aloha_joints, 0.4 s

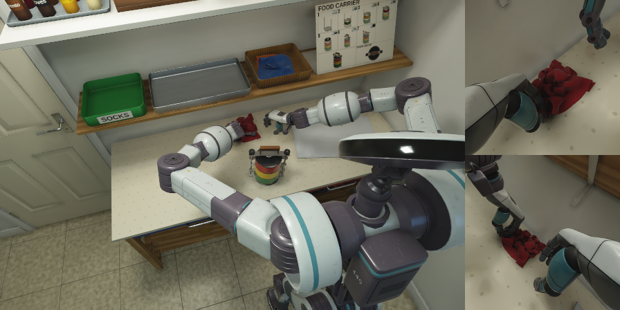R joints 103 35 -118 98 25 -35 82, 771 -40 894, 18 8 -98, 89 41 20, 42, tips 21 27 153, 30 89 154, 6 89 155. L joints 88 39 -102 86 38 -44 67, 807 162 820, 4 0 -100, -99 13 -3, 0, tips 21 -54 150, 31 -71 154, 6 -66 151. Torso joints 531. Base. Camera -142 396 2036, 57 -13 -81, -25 -97 -2
[1.534, 0.687, -1.779, 1.507, 0.661, -0.765, 1.166, 0.00, 0.021, -0.054, 0.150, 0.031, -0.071, 0.154, 0.006, -0.066, 0.151, 1.790, 0.609, -2.066, 1.707, 0.431, -0.609, 1.439, 0.35, 0.021, 0.027, 0.153, 0.030, 0.089, 0.154, 0.006, 0.089, 0.155, 0.531, 0.000, 0.000, 0.000]

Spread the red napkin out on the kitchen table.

[1.561, 0.693, -1.796, 1.523, 0.672, -0.769, 1.174, 0.00, 0.024, -0.069, 0.144, 0.030, -0.056, 0.148, 0.007, -0.064, 0.151, 1.796, 0.611, -2.065, 1.712, 0.432, -0.611, 1.438, 0.36, 0.022, 0.026, 0.153, 0.030, 0.089, 0.154, 0.006, 0.090, 0.155, 0.530, 0.000, 0.000, 0.000]
